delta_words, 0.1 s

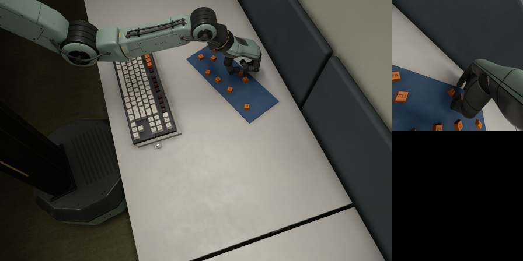R 115 793 607, 5 99 -16, 96 -1 28, 5, tips 22 39 129, 24 74 131, 8 52 89, -13 48 80. Camera 1620, -5 90 44, 100 5 0

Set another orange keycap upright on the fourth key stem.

R right 2 up 1 near 1 tipnear 2 ccw 15 tipright 1 open 1t500500500i500500500m500500500r500500500
